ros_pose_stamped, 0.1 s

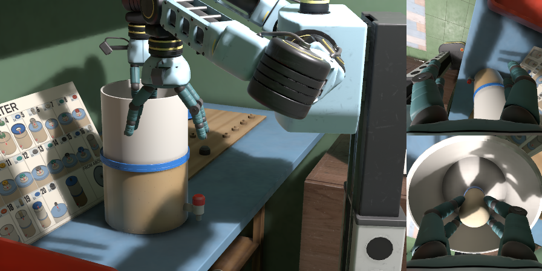R 413 40 284, 0 0 -100, 18 -98 0, 30, tips 19 -23 130, 19 23 130, -19 25 130, -19 -24 130. L 330 285 296, 0 0 -100, 100 -5 0, 112, tips 18 66 131, 19 -66 131, -19 -66 131, -19 66 131. Base. Camera 182 1366 640, 7 -95 -31, -100 -8 1
right_pose: {position: {x: 0.4128, y: 0.0396, z: 0.2838}, orientation: {x: -0.996, y: -0.091, z: 0.002, w: 0.000}}
right_gripper: {position: 0.0296}
right_thumb: {thumb_x: 0.0188, thumb_y: -0.0225, thumb_z: 0.1302}
right_index: {index_x: 0.0186, index_y: 0.0233, index_z: 0.1304}
right_middle: {middle_x: -0.0186, middle_y: 0.0247, middle_z: 0.1304}
right_ring: {ring_x: -0.0186, ring_y: -0.0242, ring_z: 0.1301}
left_pose: {position: {x: 0.3298, y: 0.2852, z: 0.2963}, orientation: {x: 0.726, y: 0.688, z: -0.003, w: 0.000}}
left_gripper: {position: 0.1117}
left_thumb: {thumb_x: 0.0183, thumb_y: 0.0659, thumb_z: 0.1307}
left_index: {index_x: 0.0186, index_y: -0.0662, index_z: 0.1310}
left_middle: {middle_x: -0.0186, middle_y: -0.0662, middle_z: 0.1311}
left_ring: {ring_x: -0.0186, ring_y: 0.0659, ring_z: 0.1312}
base: {forward: 0.0000, left: 0.0000, turn_left: 0.000}

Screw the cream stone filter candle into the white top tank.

right_pose: {position: {x: 0.4116, y: 0.0387, z: 0.2813}, orientation: {x: -0.972, y: 0.236, z: 0.001, w: -0.004}}
right_gripper: {position: 0.0146}
right_thumb: {thumb_x: 0.0180, thumb_y: -0.0043, thumb_z: 0.1241}
right_index: {index_x: 0.0196, index_y: -0.0066, index_z: 0.1166}
right_middle: {middle_x: -0.0176, middle_y: -0.0060, middle_z: 0.1167}
right_ring: {ring_x: -0.0176, ring_y: 0.0057, ring_z: 0.1164}
left_pose: {position: {x: 0.3297, y: 0.2850, z: 0.2965}, orientation: {x: 0.726, y: 0.688, z: -0.002, w: 0.000}}
left_index: {index_x: 0.0186, index_y: -0.0666, index_z: 0.1311}
left_middle: {middle_x: -0.0186, middle_y: -0.0659, middle_z: 0.1312}
left_ring: {ring_x: -0.0186, ring_y: 0.0662, ring_z: 0.1315}
base: {forward: 0.0001, left: 0.0000, turn_left: 0.000}
